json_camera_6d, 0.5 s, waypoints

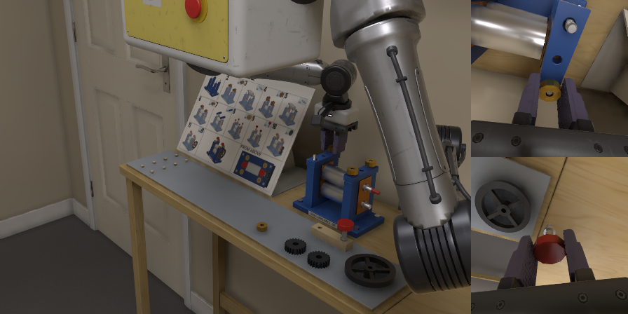R 345 138 1012, -1 91 41, 95 14 -29, 34. L 240 -27 1342, -1 91 41, -71 -29 64, 24. Base. Camera 668, 1 -92 -40
{"right": {"position": [0.345, 0.138, 1.012], "rotation": [0.318, -0.383, 0.867, 0.948, 0.135, -0.288], "gripper": 0.034}, "left": {"position": [0.240, -0.027, 1.342], "rotation": [-0.706, 0.283, -0.649, -0.708, -0.290, 0.643], "gripper": 0.024}, "base": [0.000, 0.000, 0.000]}

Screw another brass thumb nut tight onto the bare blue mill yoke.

{"right": {"position": [0.346, 0.138, 1.012], "rotation": [0.318, -0.383, 0.867, 0.948, 0.135, -0.288], "gripper": 0.000}, "left": {"position": [0.241, -0.027, 1.342], "rotation": [-0.907, 0.163, -0.389, -0.422, -0.367, 0.829], "gripper": 0.040}, "base": [0.000, 0.000, 0.000]}
